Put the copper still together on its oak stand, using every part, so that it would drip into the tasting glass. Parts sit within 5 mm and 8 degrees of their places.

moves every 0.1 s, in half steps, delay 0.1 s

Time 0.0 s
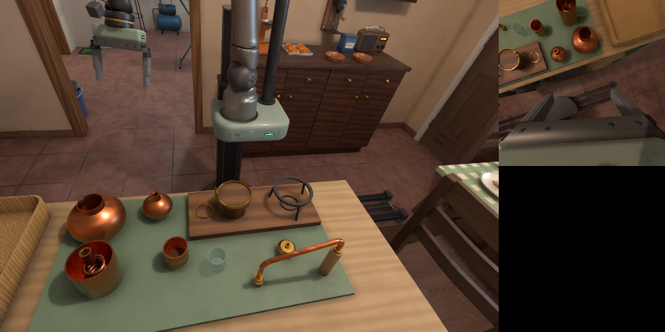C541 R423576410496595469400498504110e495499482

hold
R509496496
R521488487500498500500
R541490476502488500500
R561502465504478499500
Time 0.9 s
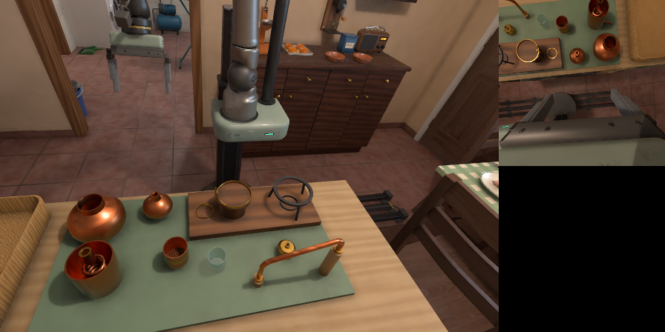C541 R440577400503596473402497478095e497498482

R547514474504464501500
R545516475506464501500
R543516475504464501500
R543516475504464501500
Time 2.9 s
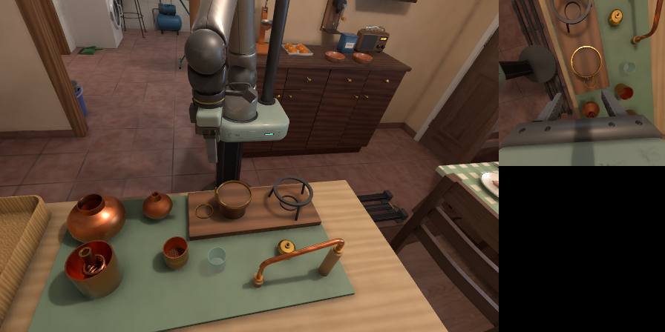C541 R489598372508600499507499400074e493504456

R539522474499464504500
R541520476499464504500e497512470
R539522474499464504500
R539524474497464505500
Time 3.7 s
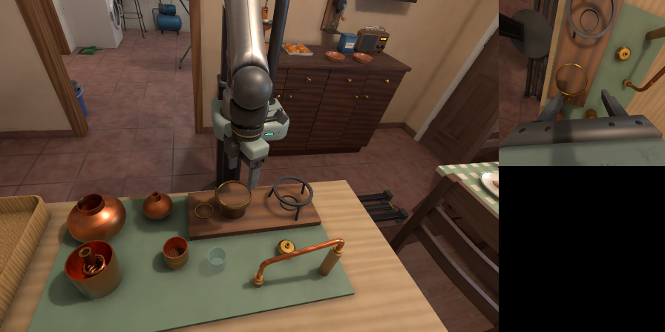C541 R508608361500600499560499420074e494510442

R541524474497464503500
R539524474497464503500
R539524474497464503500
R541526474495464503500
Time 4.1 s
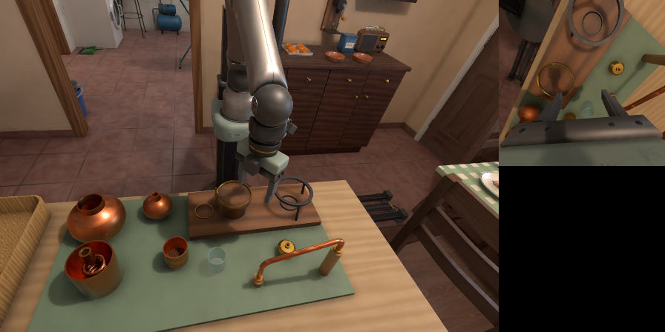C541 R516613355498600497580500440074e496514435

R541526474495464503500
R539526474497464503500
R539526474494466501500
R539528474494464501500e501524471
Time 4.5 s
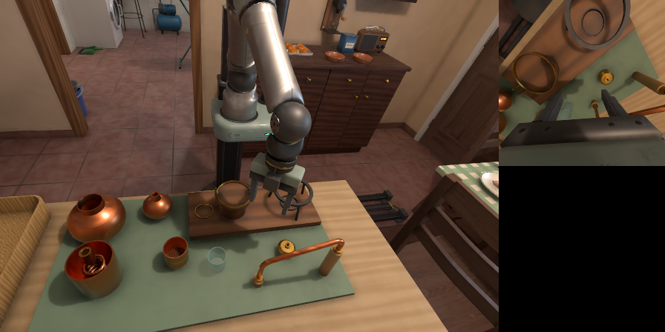C541 R527620348497600492594500467074e499519427

R539530474494464501500
R541532472494464501500
R547540472496468501500
R550550467496472499500
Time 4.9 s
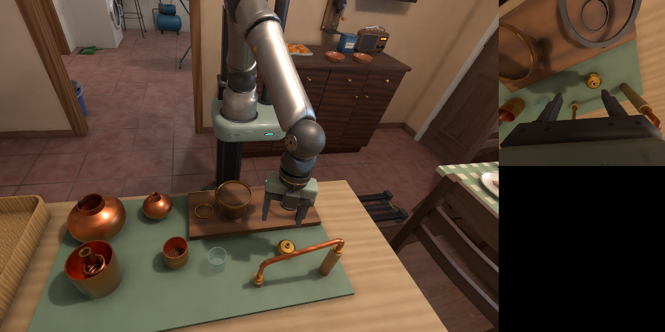C541 R535626343499599488600500491074e500524422

R537550475496480499500
R521540487498490500500
R509526494
hold
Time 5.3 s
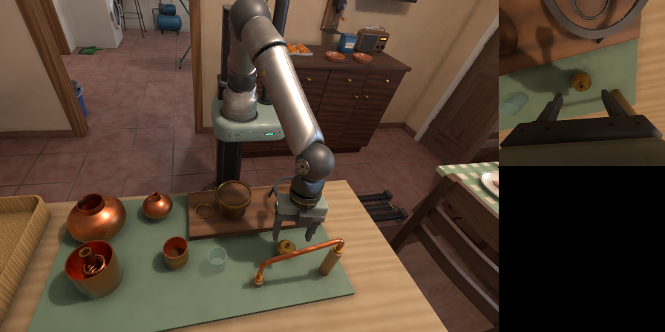C541 R542636338500599486600500504074e503532414

hold
hold
hold
R496518501
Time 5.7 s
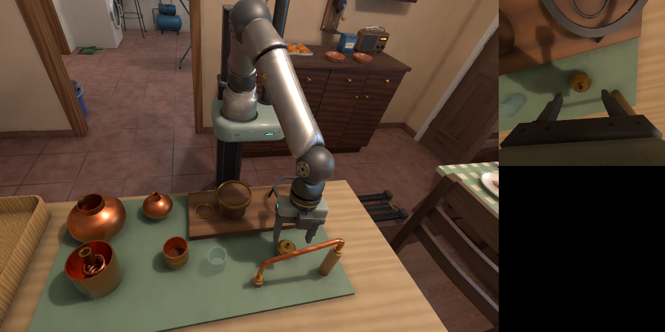C541 R542637338500599486600500504074e504533414

R494536501
R496546499
R500546498
R500538498
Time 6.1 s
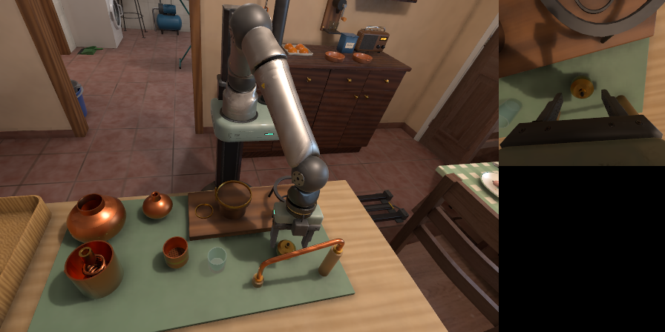C541 R541645338500599486600500504074e504535412

R500528498
R500520500
R502514500
hold
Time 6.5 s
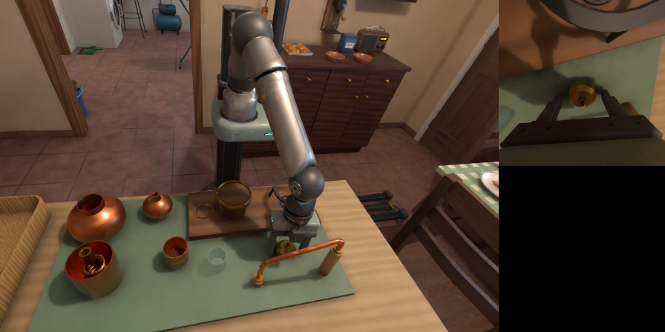C541 R541651338500599486600500504074e505539409

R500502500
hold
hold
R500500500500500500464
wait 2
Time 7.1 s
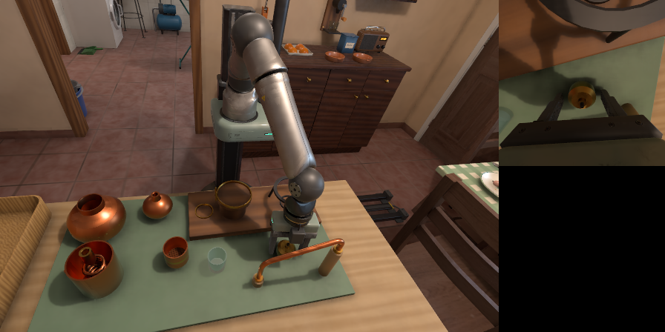C541 R541651338500599486600500504056e505539409

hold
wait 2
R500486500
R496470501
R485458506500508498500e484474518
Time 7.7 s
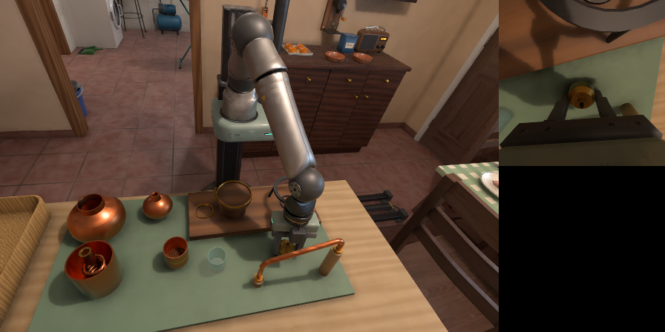C541 R541650338500599486600500504048e505539409

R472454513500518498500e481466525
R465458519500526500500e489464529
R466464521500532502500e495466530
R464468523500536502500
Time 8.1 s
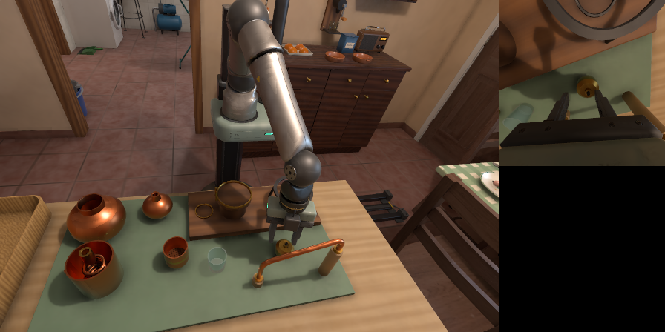C541 R536641340499599486600499491041e502531415

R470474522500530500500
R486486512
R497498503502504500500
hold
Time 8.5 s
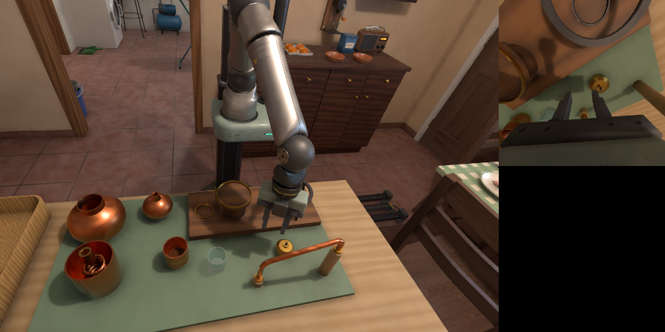C541 R530635344496599486596500472038e502526420

R500500500500500500536
R505500497500496500500
R517502492500492500500
R524508488500486500500
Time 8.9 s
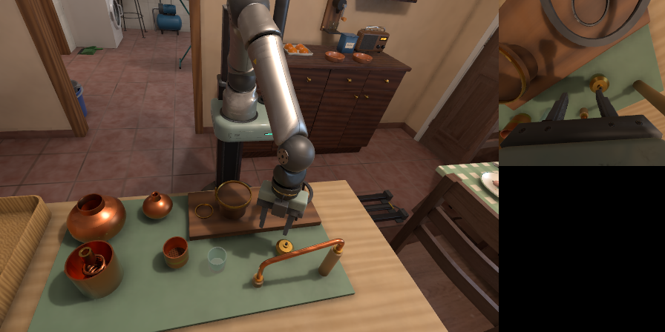C541 R531636344496599487596500472068e502526420

R527516485500480500500
R527522483500476500500
R525526486500476500500
R520526489500478500500
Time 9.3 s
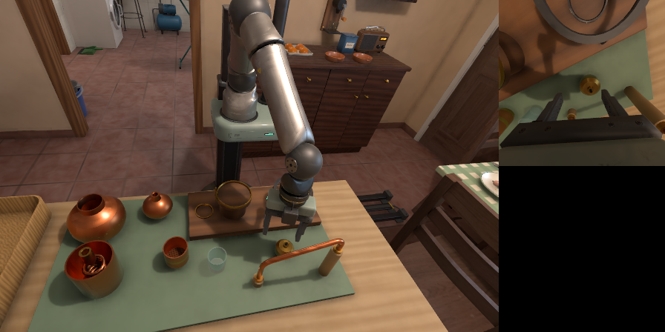C541 R536639341498599486599500486074e503530416

R514526490500480500500
R508526492500484500500
R505530497500490500500
R501528498500494500500
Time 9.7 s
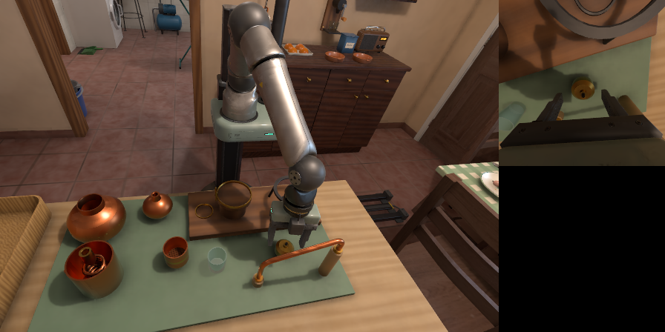C541 R540645339500599487600500501074e503535412

R500526500
R500520498
R500514500
R500508500
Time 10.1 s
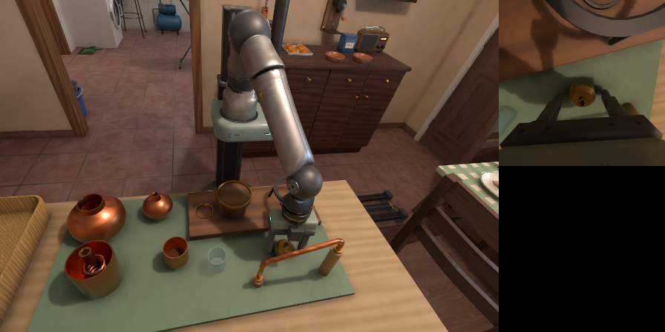C541 R540650338500599487600500504074e504538409

hold
hold
R498500500500500500464
hold
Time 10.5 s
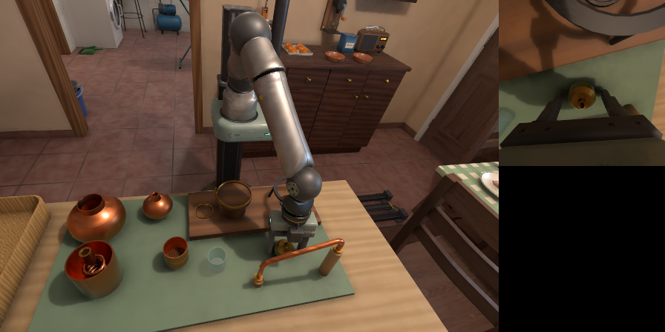C541 R540651338500599487600500504074e504539409

R500500500
hold
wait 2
R500486500
R498470500498502500500
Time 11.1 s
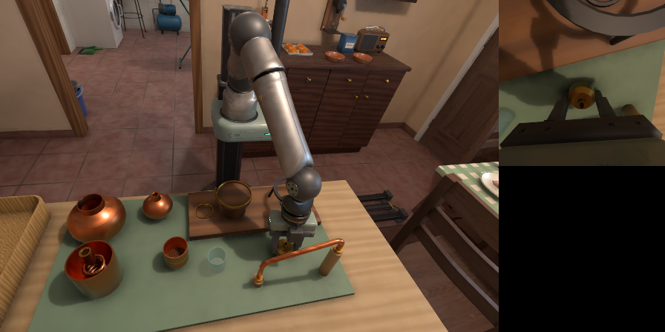C541 R540651338500599487600500504048e504538409

R489450507498510500500
R479436515500518500500
R467432526502526500500e481452542
R460438540502532500500
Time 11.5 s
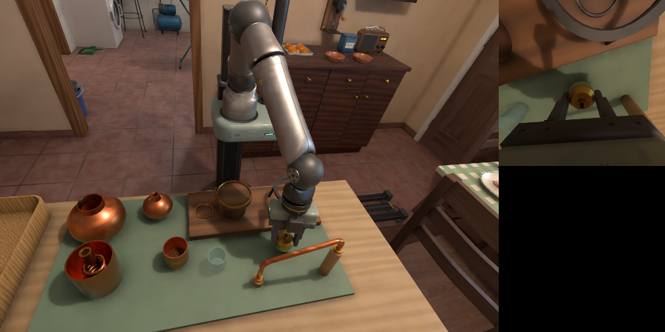C541 R538641340499599486600500497048e503532414

R459446553500534500500
R465450562500534500500
R477454567500536500500
R491458572500536500500
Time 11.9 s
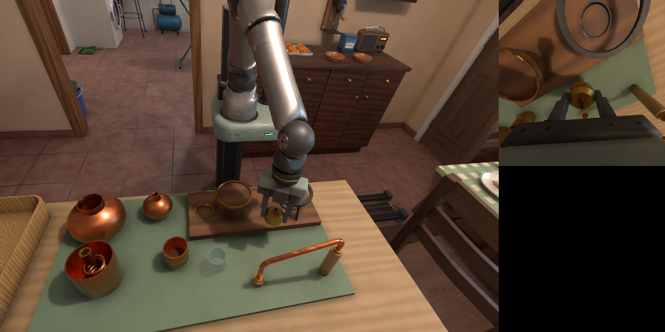C541 R529629351496599486596500472048e501519427

R511464573502536500500
R529470571502536500500
R548480564500534502500
R561490555500534502500
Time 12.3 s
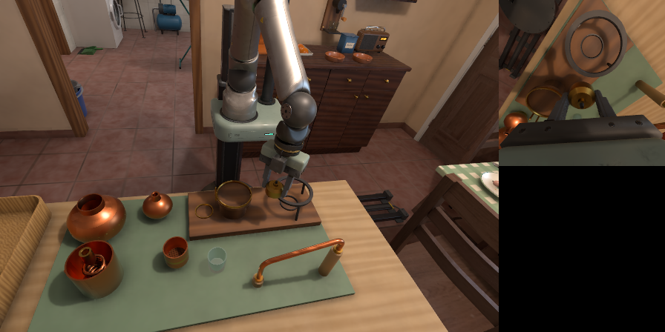C541 R531621367493599488584499446048e505510441

R563508538500530500500
R556522526500524500500
R536530514502516500500
R517528504
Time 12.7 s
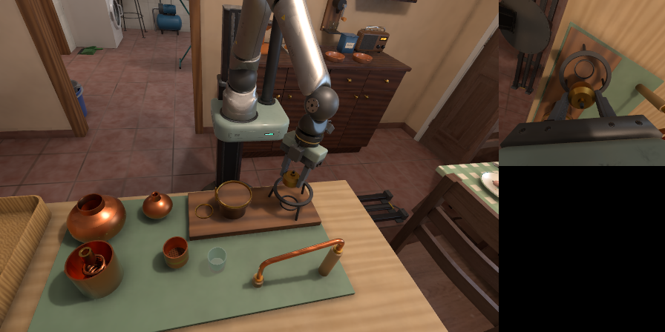C541 R544622377490599490569500428048e512509444

R506518499500502498500
hold
hold
hold
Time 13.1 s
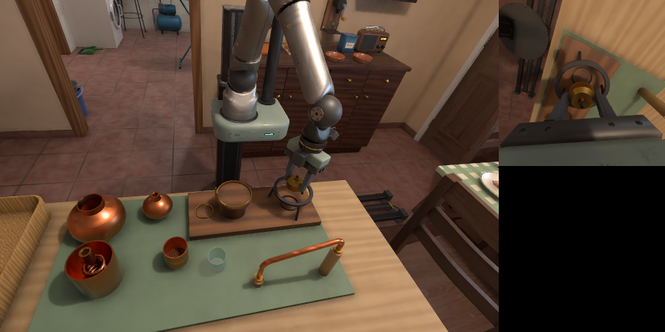C541 R546626377490599491567500426048e514511442

hold
R500514500e497506488
R502532500
R502546500
R502550501
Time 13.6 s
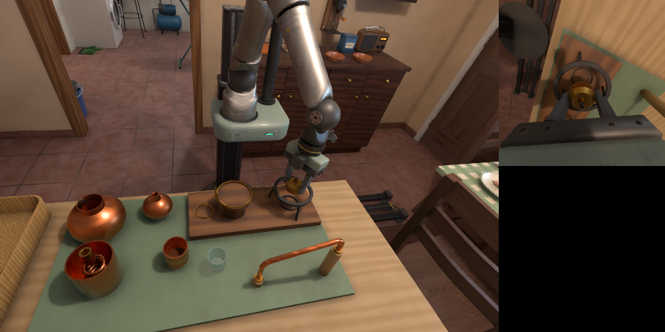C541 R546630377490599491567500426048e514512439

R500546500
R500540500
R500532502
R500524500
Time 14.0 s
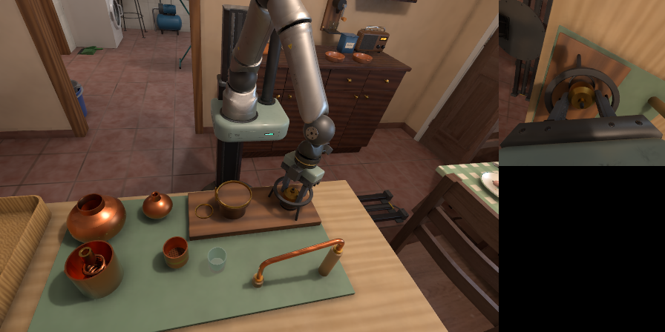C541 R547640377490599491567500426048e517516434

R500516498
R500512500
R500510500
R500508500
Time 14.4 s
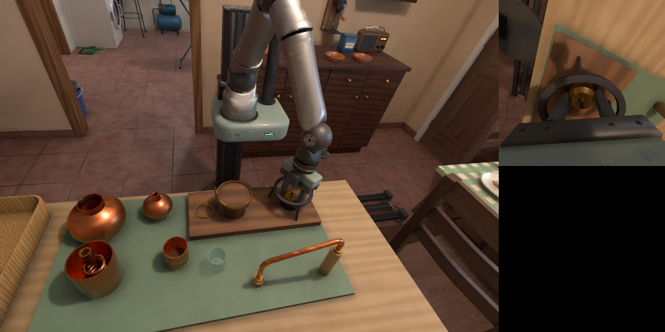C541 R547644377490599491567500426048e518518431

hold
hold
R500502500500500500510
R500502500500500500509
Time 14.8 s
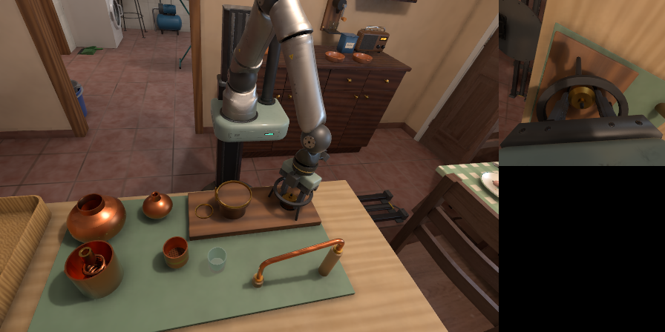C541 R547645377490599491567500426048e518518431

hold
hold
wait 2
R500482500
R500460500
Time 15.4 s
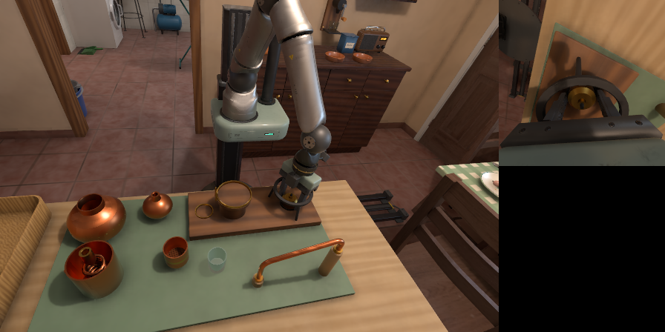C541 R547646377490599491567500426057e519519430

R500434500
R498416499500502500500
R484410494503510497500e467470541
R469416489507520494500e460476532
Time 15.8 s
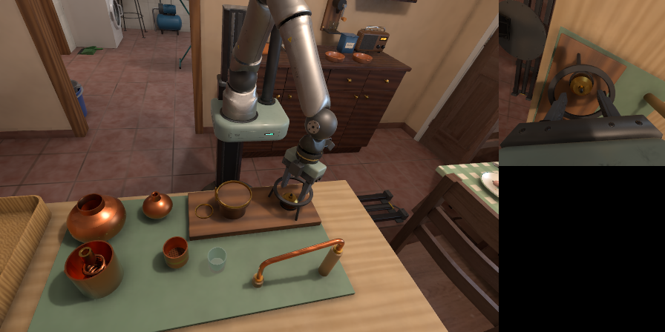C541 R546632377490599491566499425057e515513438

R455434482508528490500
R448452482508530490527
R442468481507532488500
R438476480505532488500
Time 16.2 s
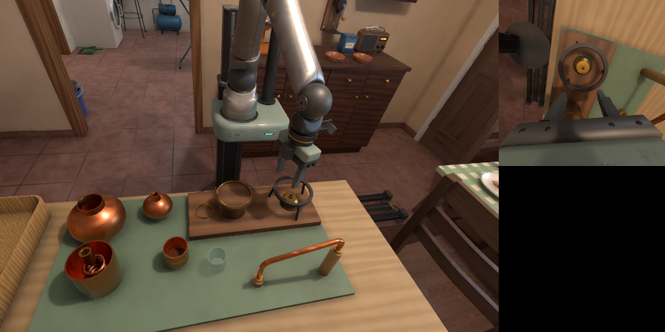C541 R537617374496600497551500414071e507509444

R434482481505532488500
R434486481505532486500
R432490483503534487500
R433492485503534487500
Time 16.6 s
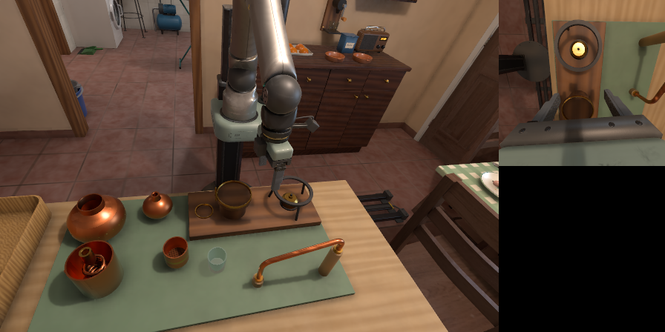C541 R523612369506600501528500404084e501508445

R435492485503532487500
R432494483501532487500
R432496483499532488500
R430496484499532488500
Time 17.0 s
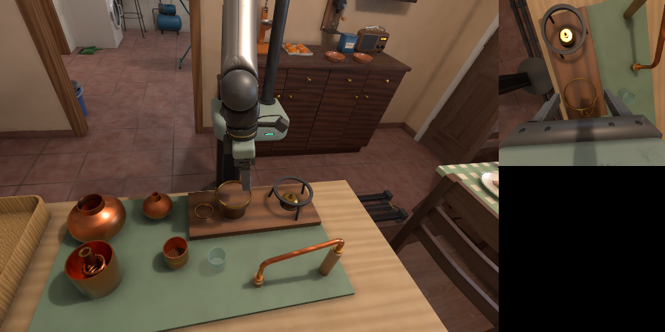C541 R506610366517598500499500400084e493509445

R431496486499532486500
R431498486497534486500
R431498486497532486500
R431498486497532486500e464506503
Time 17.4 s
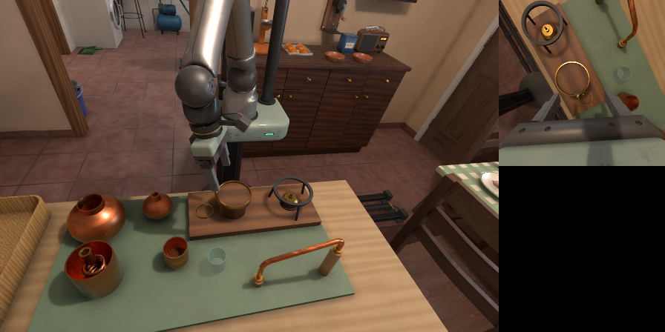C541 R492610363526596493476500403084e488509445

R429500488495532489500e464506505
R429500488493532489500
R431500486493532489500
R427502487493534489500
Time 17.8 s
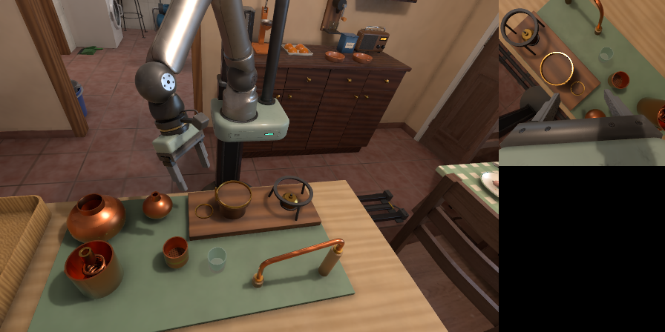C541 R476609360532593483453500412084e481511445

R427502489491534490500
R430502490489532490500
R428502491489532490500
R426504491489532490500
